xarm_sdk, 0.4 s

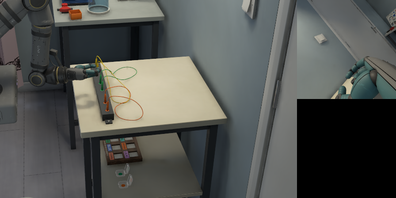R 469 46 126, 94 34 2, 34 -93 14, 11, tips 15 23 91, 15 56 91, 5 37 62. Base. Camera 290 -1520 965, 19 83 -52, 98 -21 3
arm.set_servo_cartesian([468.8, 46.0, 126.2, 80.4, -81.7, 119.6])
arm.set_gripper_position(112)
arm.move_thumb(14.5, 23.0, 90.7)
arm.move_index(14.7, 55.9, 91.4)
arm.move_middle(5.4, 36.5, 62.3)
base.move(0.0, 0.0, 0.0)

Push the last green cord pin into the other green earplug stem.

arm.set_servo_cartesian([469.1, 46.1, 129.8, 79.4, -81.7, 120.6])
arm.set_gripper_position(110)
arm.move_thumb(14.3, 22.8, 90.6)
arm.move_index(14.7, 55.9, 91.3)
arm.move_middle(5.5, 36.6, 62.4)
base.move(-0.2, 0.0, 0.0)
